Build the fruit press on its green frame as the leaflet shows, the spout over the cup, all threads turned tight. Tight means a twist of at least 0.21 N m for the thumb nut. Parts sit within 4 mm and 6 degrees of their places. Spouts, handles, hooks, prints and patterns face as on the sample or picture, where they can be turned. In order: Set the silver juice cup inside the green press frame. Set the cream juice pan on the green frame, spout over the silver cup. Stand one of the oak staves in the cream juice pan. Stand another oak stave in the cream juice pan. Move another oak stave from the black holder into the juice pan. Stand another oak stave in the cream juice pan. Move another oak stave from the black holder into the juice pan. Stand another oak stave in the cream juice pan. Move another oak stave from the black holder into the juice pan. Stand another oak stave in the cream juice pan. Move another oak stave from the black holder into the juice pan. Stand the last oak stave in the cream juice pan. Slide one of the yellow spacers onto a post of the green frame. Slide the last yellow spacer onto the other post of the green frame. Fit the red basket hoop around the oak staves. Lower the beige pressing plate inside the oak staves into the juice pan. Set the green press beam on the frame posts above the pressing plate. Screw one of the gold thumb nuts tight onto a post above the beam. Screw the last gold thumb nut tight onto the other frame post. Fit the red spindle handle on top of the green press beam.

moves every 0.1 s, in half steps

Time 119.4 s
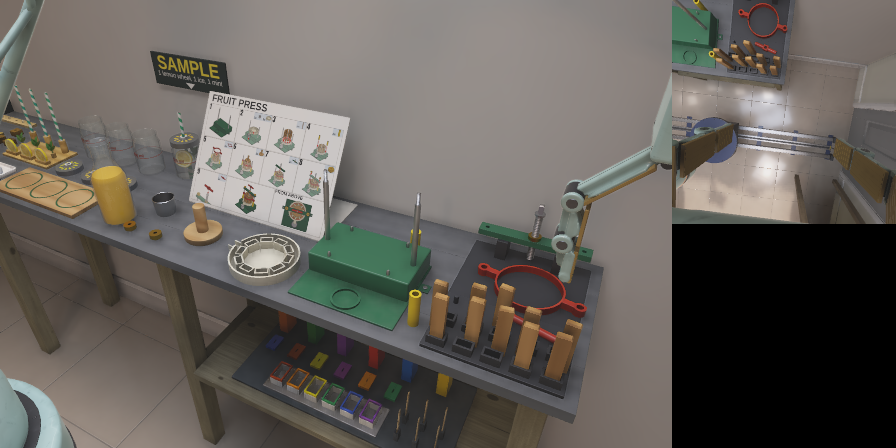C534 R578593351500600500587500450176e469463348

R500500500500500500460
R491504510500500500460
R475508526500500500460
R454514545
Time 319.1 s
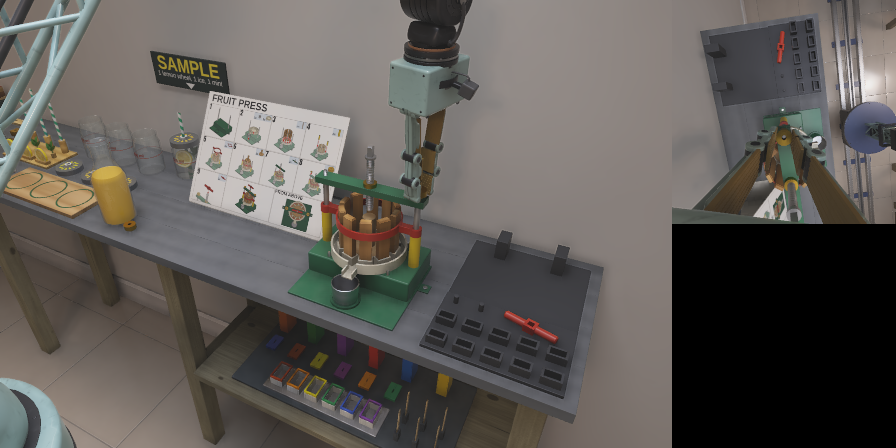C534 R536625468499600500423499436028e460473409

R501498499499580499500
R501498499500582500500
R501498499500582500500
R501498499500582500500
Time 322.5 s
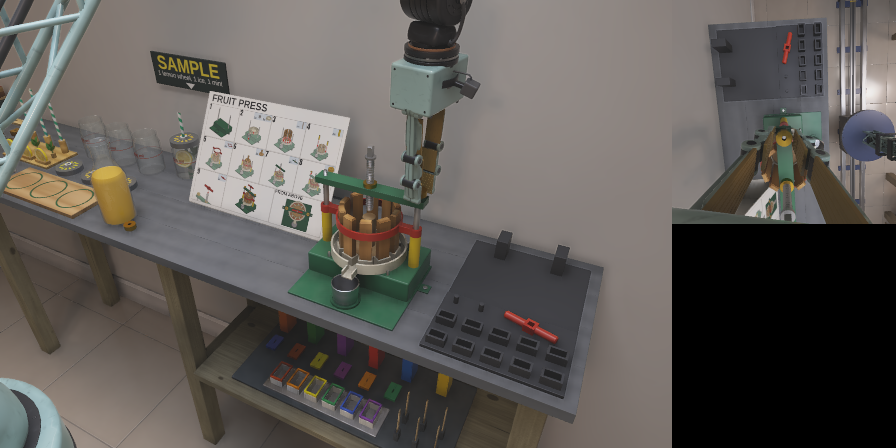C534 R536625468500600500441500420037e460473409

R500500500500420500500
R500500500500422500500
R500500500500420500500
R500500500500420500500
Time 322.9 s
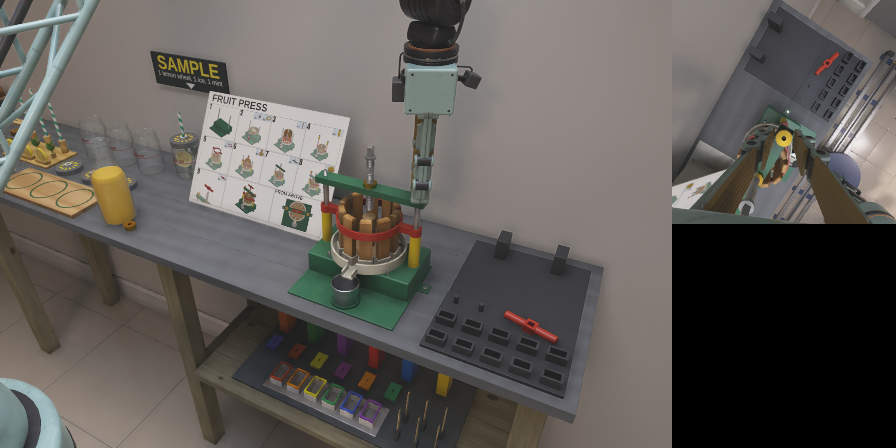C534 R536625468500600500498500400037e460472409

R500500500500422500500
R500500500500422500500
R500500500500420500500
R500500500500420500500
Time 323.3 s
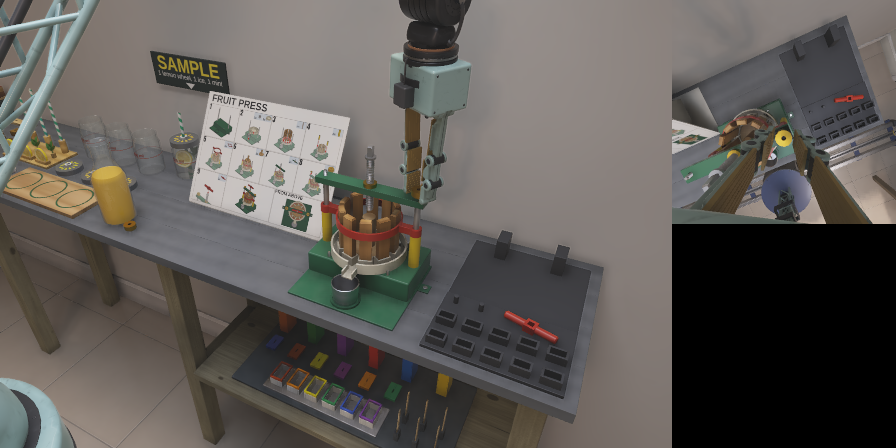C534 R536625468500600500555500417037e460472409

R500500500500420500500
R500500500500422500500
R500500500500422500500
R500500500500420500500
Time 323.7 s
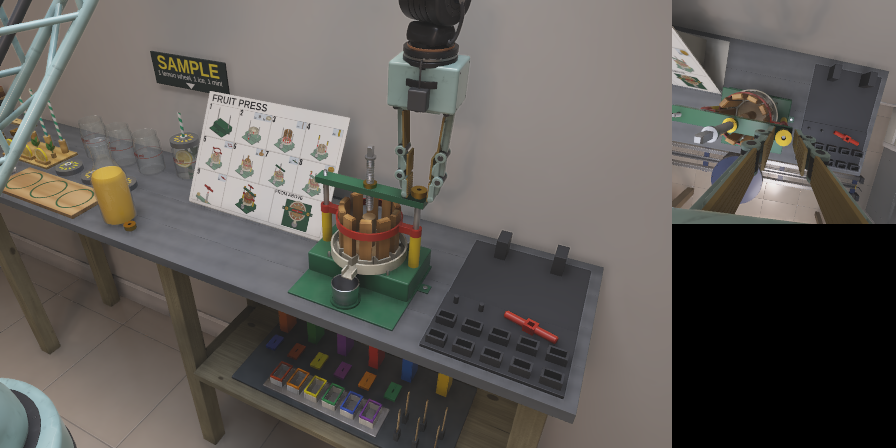C534 R536624468500600500593500463037e460472409

R500500500500420500500
R500500500500422500500
R500500500500422500500
R500502500500420500500
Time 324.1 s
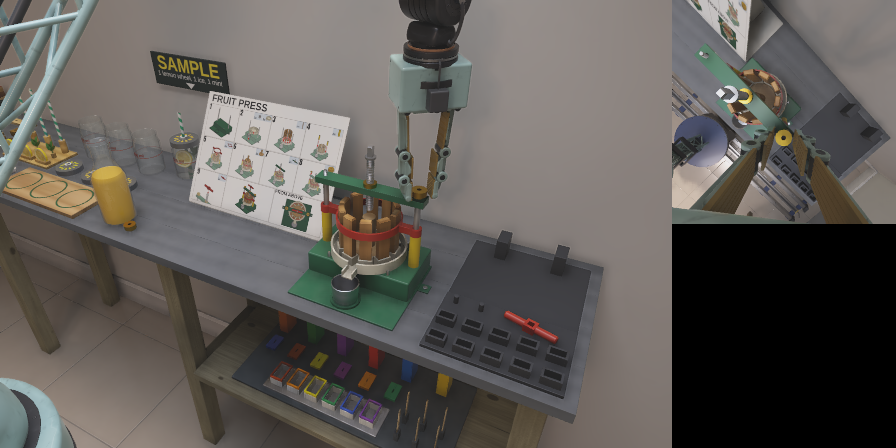C534 R536625468500600500597500523037e460472408

R500500500500420500500
R500500500500420500500
R500500500500420500500
R500500500500422500500
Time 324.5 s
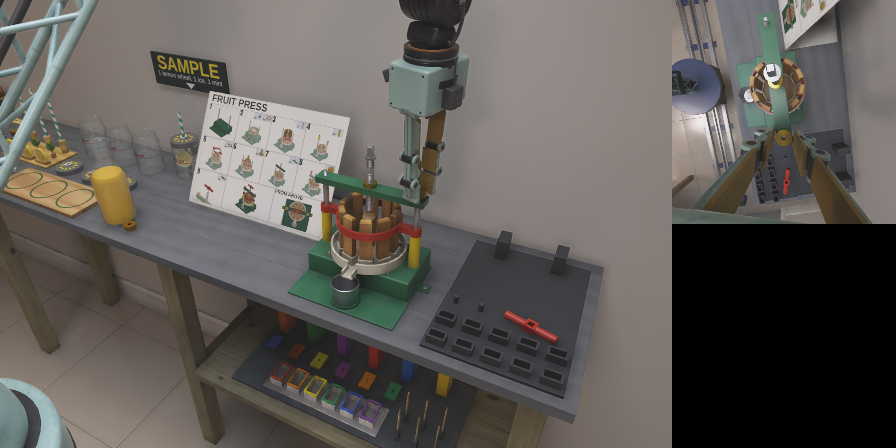C534 R536625468500600500566500575037e460472408

R500500500500422500500
R500500500500420500500
R500500500500420500500
R500500500500426500500
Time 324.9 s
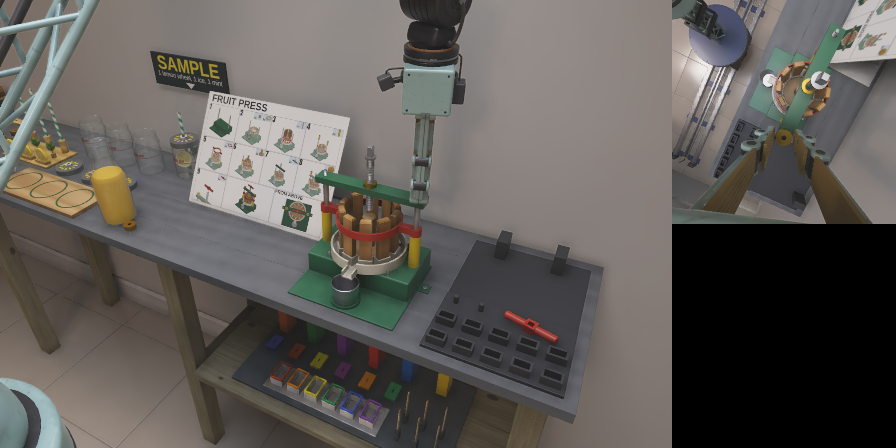C534 R536625468500600500512500599037e460472409

R500500500500434500500
R500500500500446500500
R500500500500460500500
R500500500500474500500
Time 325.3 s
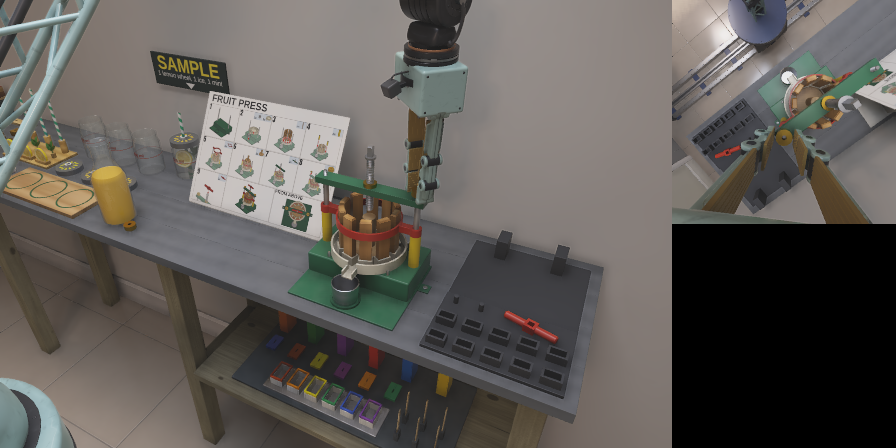C534 R536625468500600500471500596037e460472409

hold
hold
R500500500500500500489
hold
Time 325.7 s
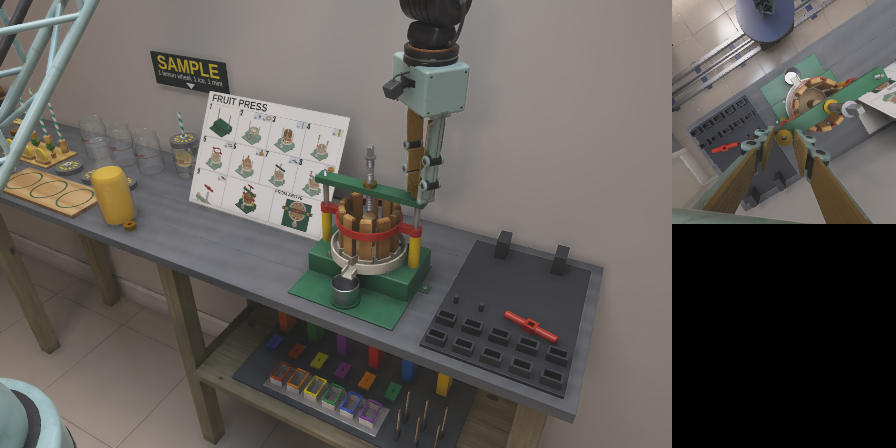C534 R536625468500600500466500594037e460472409

hold
hold
hold
hold
R500500500500502500496
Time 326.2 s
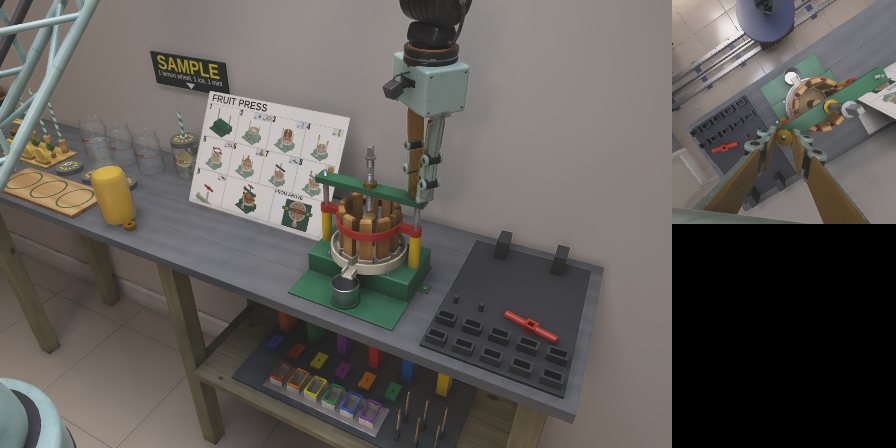C534 R536625468500600500466500594029e460472409

R500500500500528500500
R500500500500562500500
R500500500500578500500
R500500500501578499500
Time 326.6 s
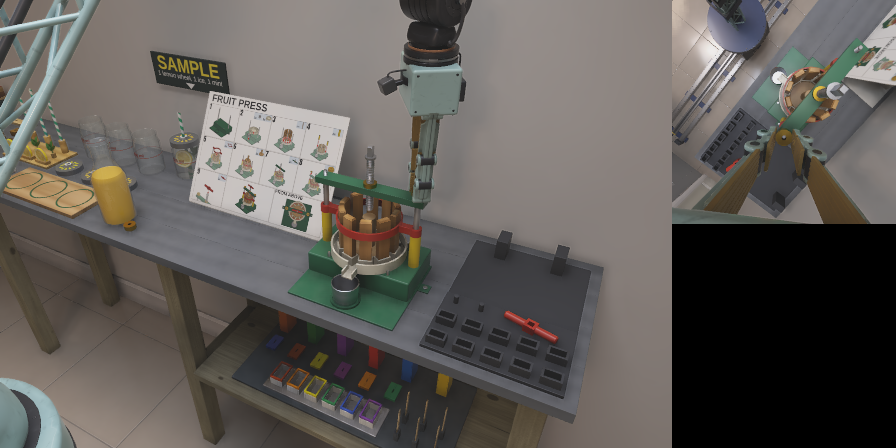C534 R536625468500600500503500600029e460472409

R500500500501578499500
R500498500500578500500
R500498500501578501500
R500498500501578501500
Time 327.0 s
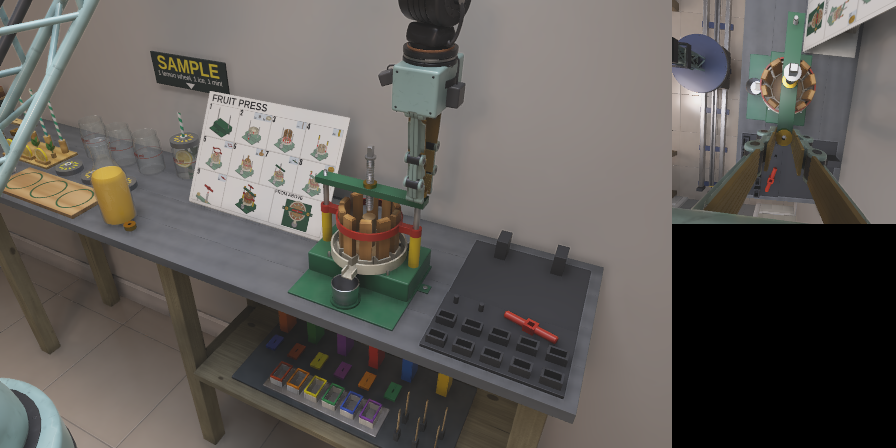C534 R536625468500600500559500581029e460472408

R500498500500578500500
R501498501500578500500
R501498501500578500500
R501498501500580500500
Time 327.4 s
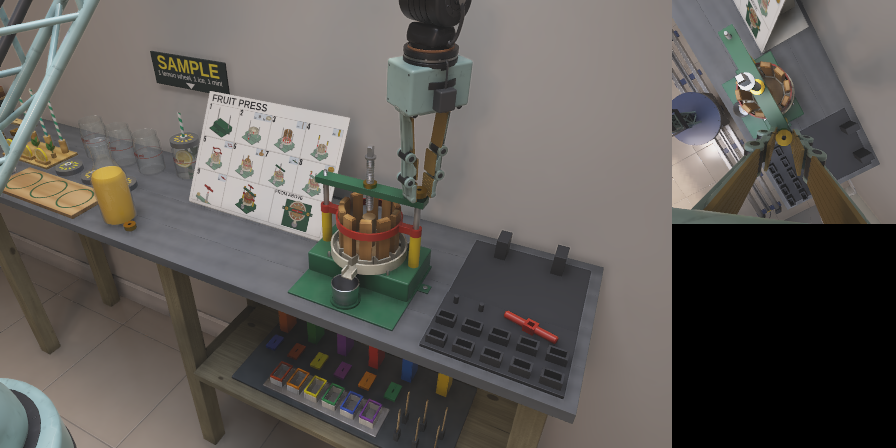C534 R536625468500600500594500534029e460472409

R501498501500578497500
R501498501501578499500
R501498501501580499500
R501498501500582500500
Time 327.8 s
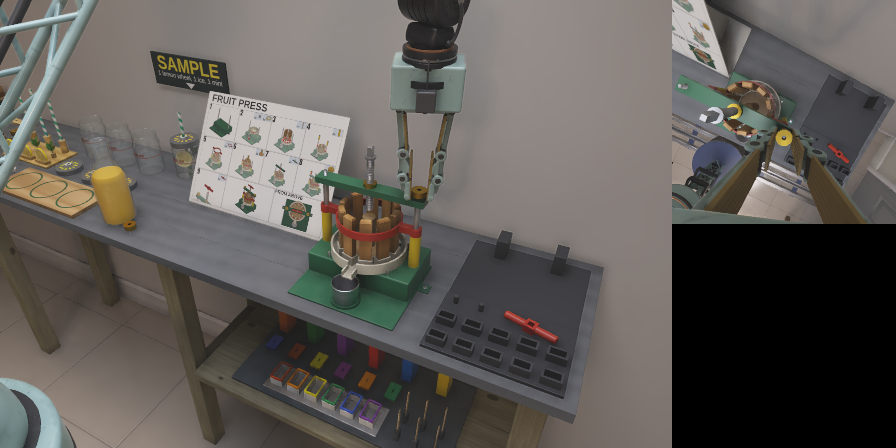C534 R536625468500600500597500474029e459472409

R501498501500582500500
R501498501501582499500
R501498501501582499500
R501498501500582500500
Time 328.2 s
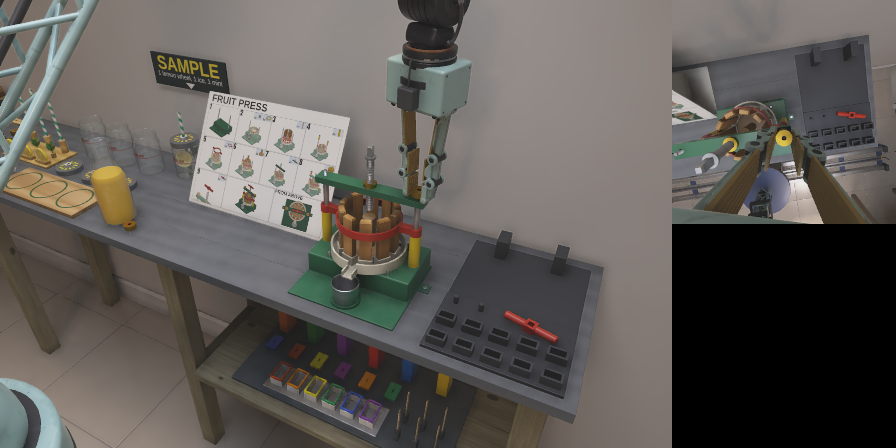C534 R536625468500600500563500422029e460472409

R500498500500580500500
R500498500500580500500
R500498500500580500500
R500498500500582500500
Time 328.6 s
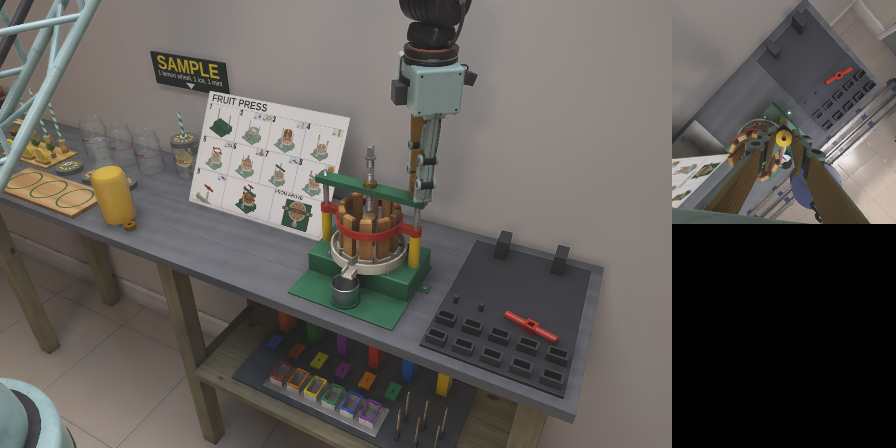C534 R536625468500600500506500400028e460473409

R500498500500582500500
R500498500500582500500
R500498500500582500500
R500498500500580500500
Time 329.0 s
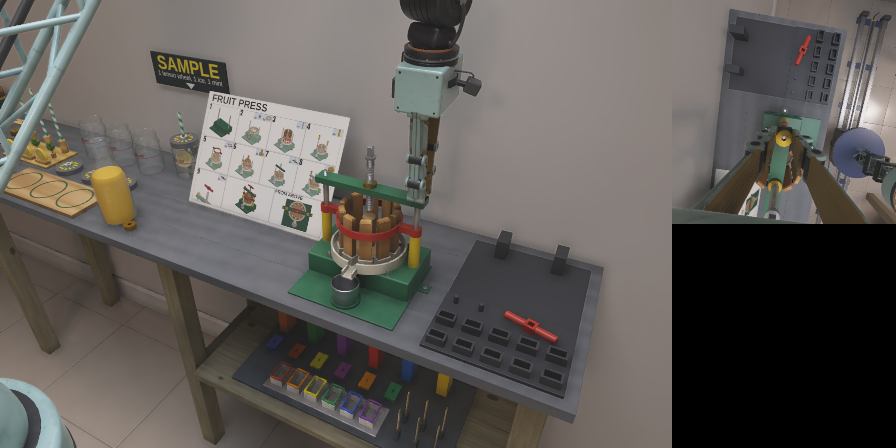C534 R536625468500600500446500416028e460473409

R500498500500580500500
R499498501500582500500
R499498501500582500500
R501498501500582500500
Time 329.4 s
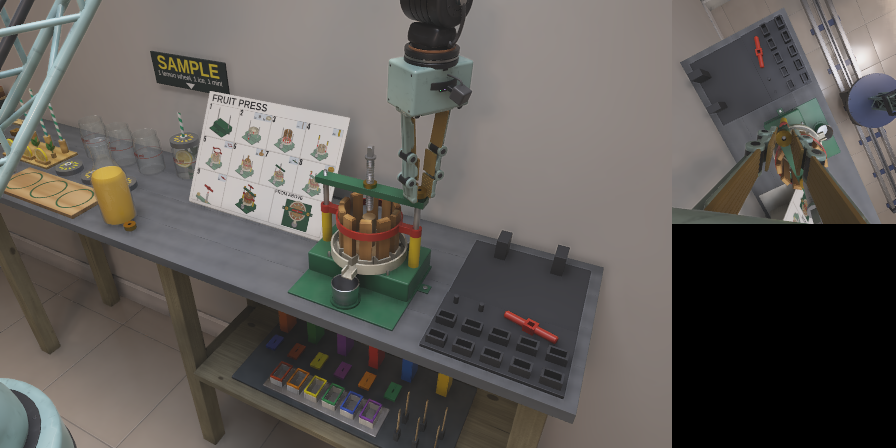C534 R536625468499600500407499462028e460473409

R501498501500582500500
R501496501500580500500
R500496503500580500500
R501496501500576500500
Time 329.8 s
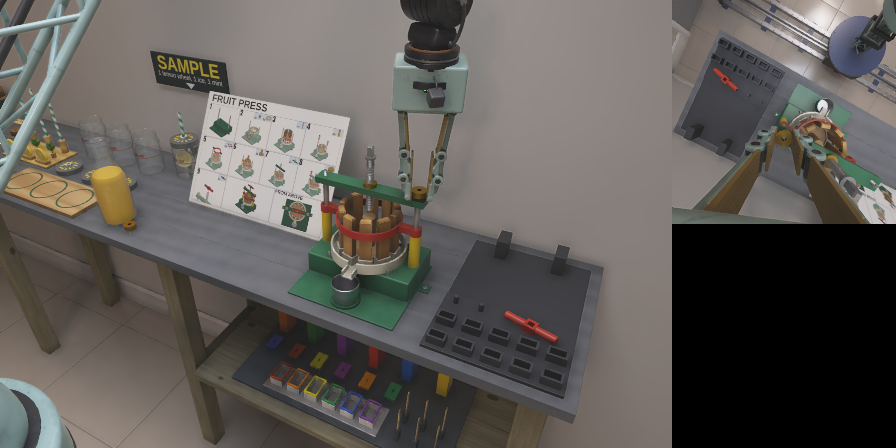C534 R536625468499600500403499523028e460473409

R501496501500566500500
R501496501500554500500
R501496501501538499500
R501496501501524499500
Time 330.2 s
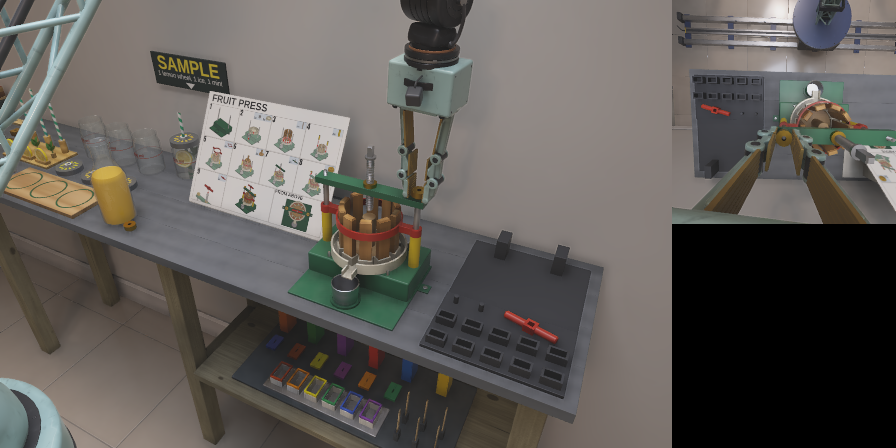C534 R536625468499600500420499561028e460472409

R501496501500510500500
R501496501500502500500
hold
hold
R501496501500498500509
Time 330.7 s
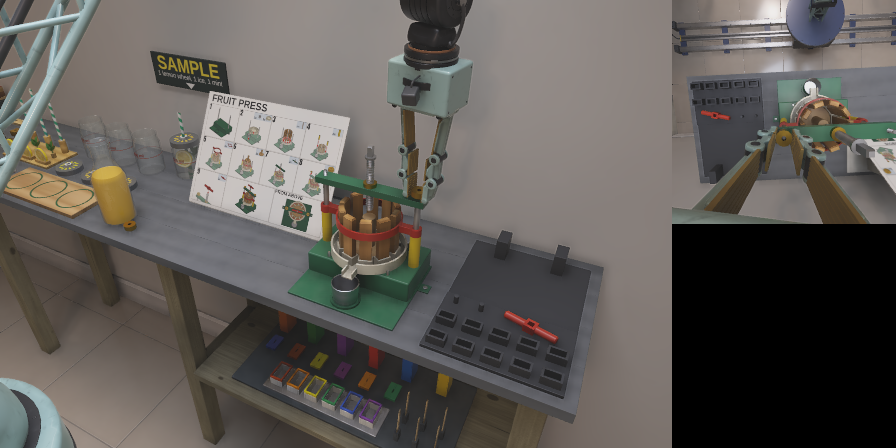C534 R536625468499600500424499565028e460473409

hold
hold
hold
hold
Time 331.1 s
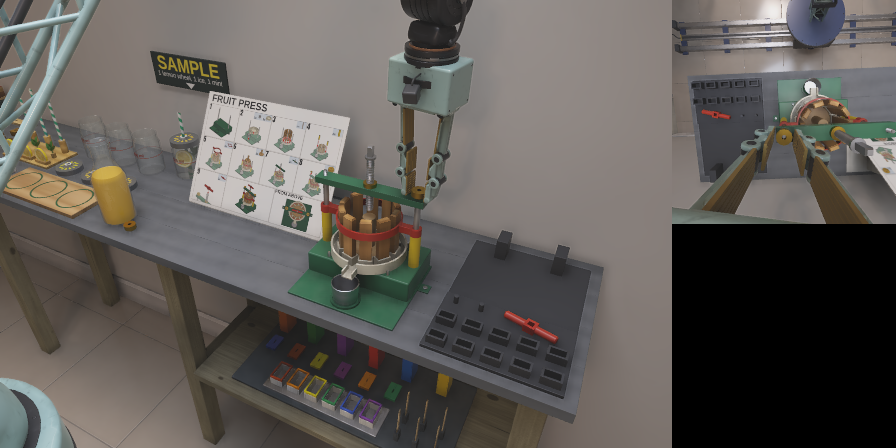C534 R536624468499600500423499564037e460472409

R500502500
R500502500500496500500
R500502500500484500500
R500502500500466500500
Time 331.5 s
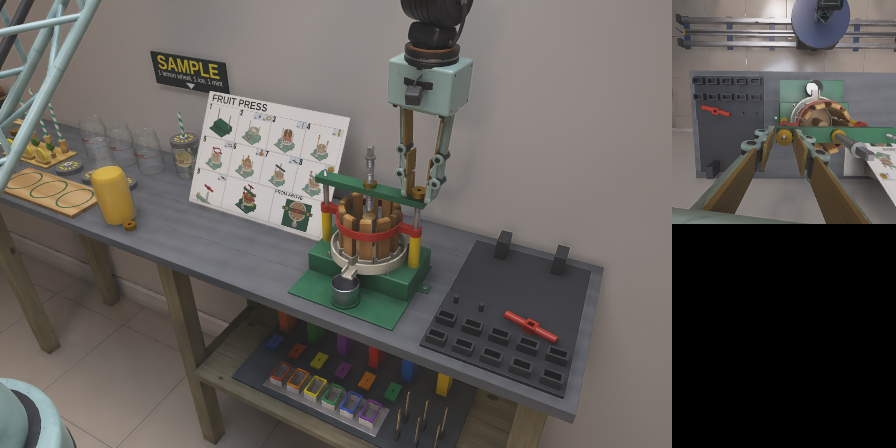C534 R536625468499600500418499557037e460473409

R500500500500442500500
R500500500500426500500
R500500500500420500500
R500500500500420500500
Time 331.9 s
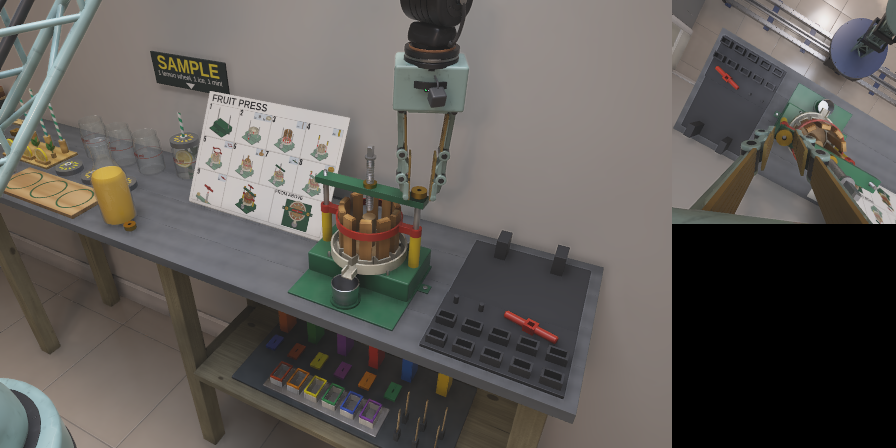C534 R536625468499600500400499505037e460473409

R500500500500420500500
R500500500500420500500
R500500500500420500500
R500500500500422500500
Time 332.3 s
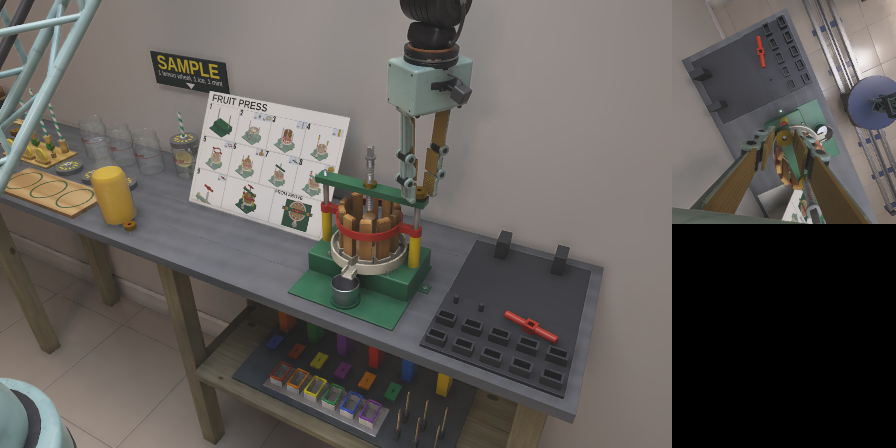C534 R536625468500600500415500447037e460473409

R500500500500422500500
R500500500500420500500
R500500500500420500500
R500500500500420500500
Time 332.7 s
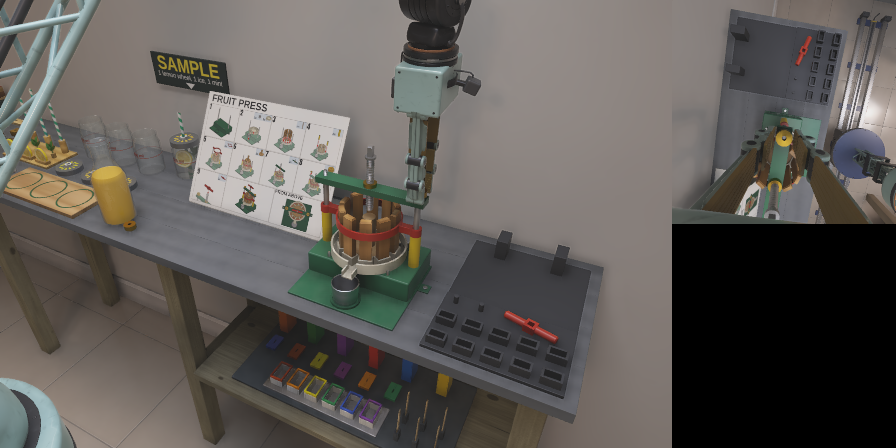C534 R536625468500600500461500408037e460473409

R500500500500420500500
R500500500499422501500
R500500500500420500500
R500500500500420500500
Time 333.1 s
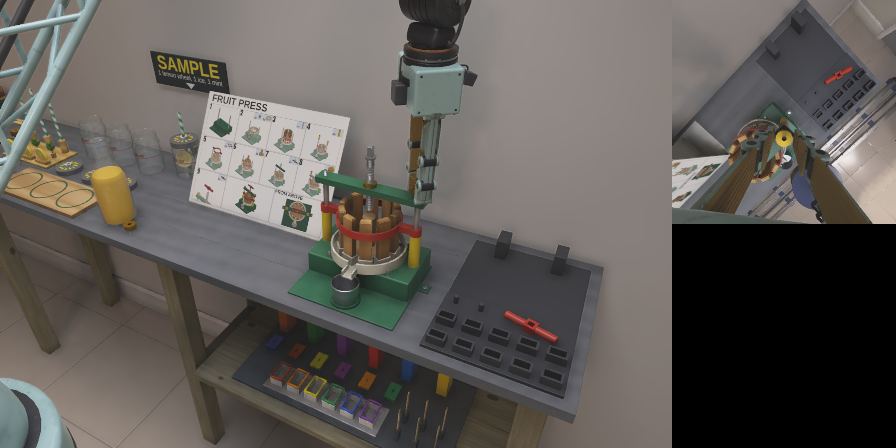C534 R536625468500600500520500402037e460473409

R499500499500422500500
R500500500500420500500
R500500500500420500500
R500500500500422500500
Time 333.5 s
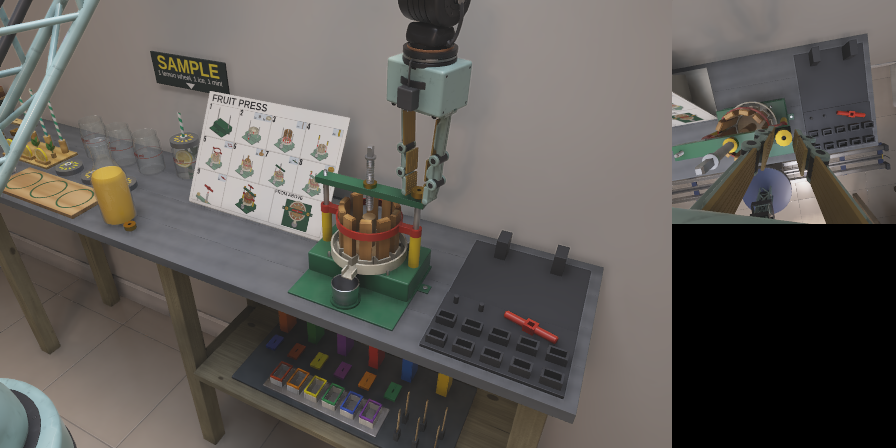C534 R536625468500600500573500431037e460472409

R500500500500422500500
R500500500500420500500
R500500500500420500500
R500500500500422500500
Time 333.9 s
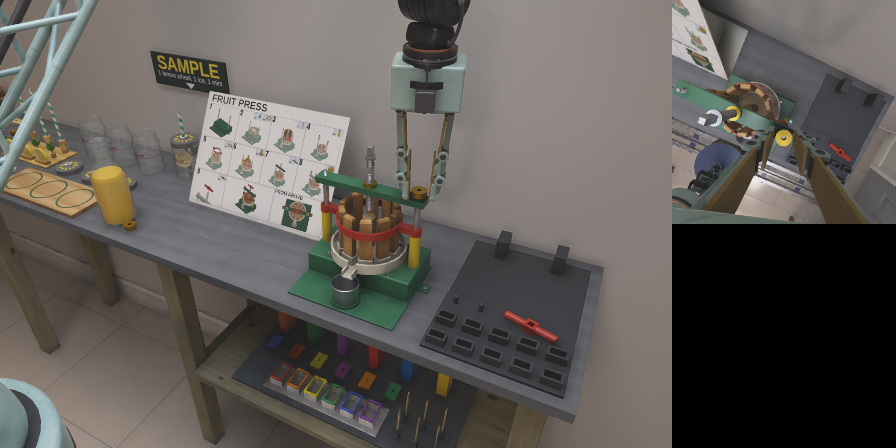C534 R536625468500600500599500485037e460472409

R500500500500422500500
R500500500500420500500
R500500500500420500500
R500500500500420500500
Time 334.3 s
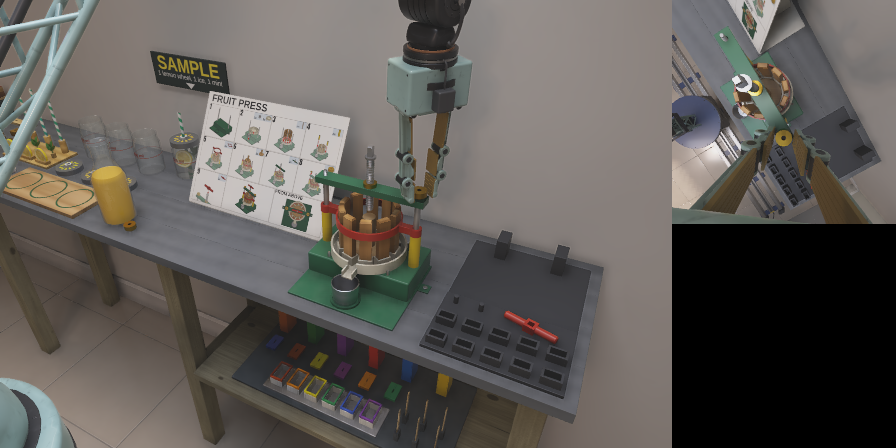C534 R536625468500600500590500544037e460472409

R500500500500420500500
R500500500500422500500
R500500500500422500500
R500500500500420500500
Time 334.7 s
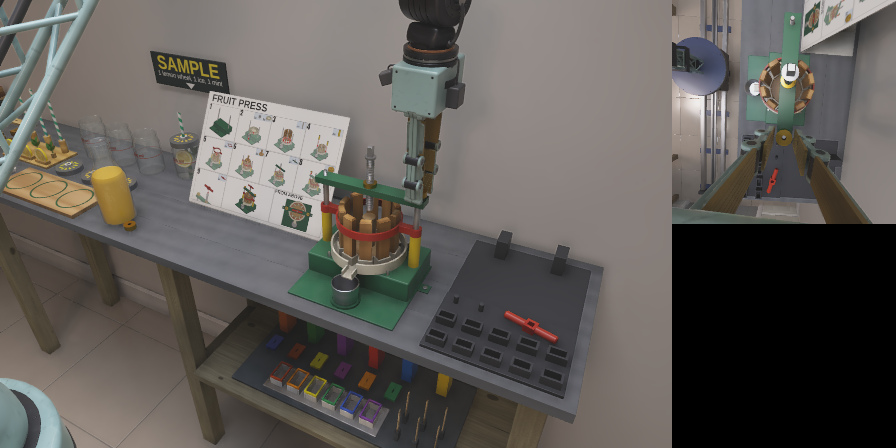C534 R536625468500600501549499587037e460472408

R501500501500420500500
R500500500500420500500
R500500500500424500500
R500500500500434500500
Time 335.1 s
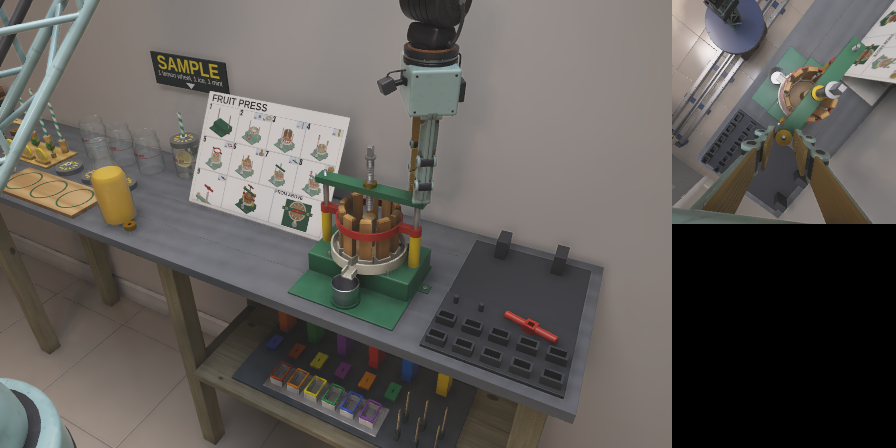C534 R536625468500600500492500600037e460472409

R500500500500448500500
R500500500500460500500
R500500500500474500500
hold
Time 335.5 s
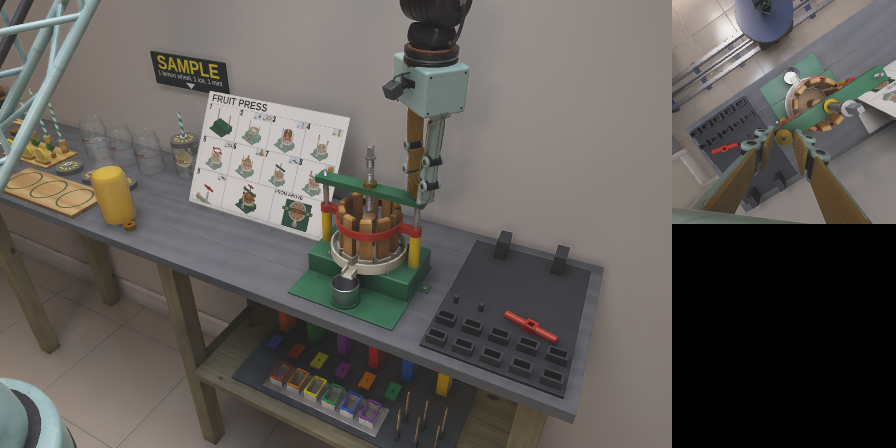C534 R536625468500600500466500594037e460473409

R500500500500498500500
R500500500500500500487
hold
hold
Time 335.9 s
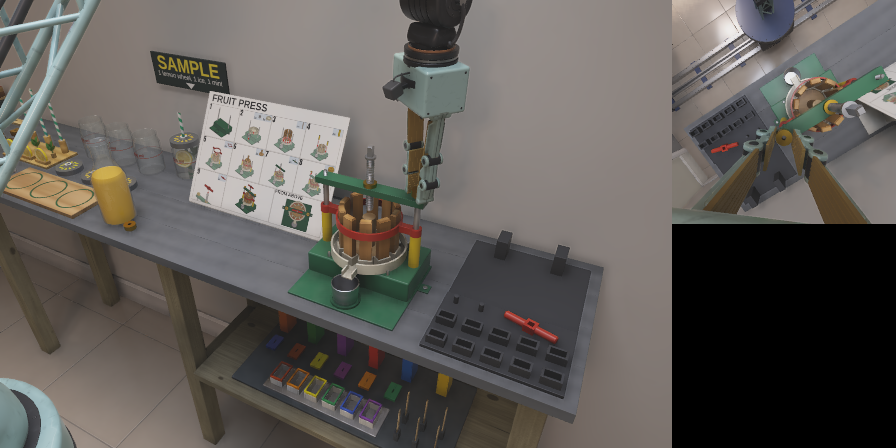C534 R536625468500600500466500594030e460473409

hold
hold
hold
R500500500500502500492
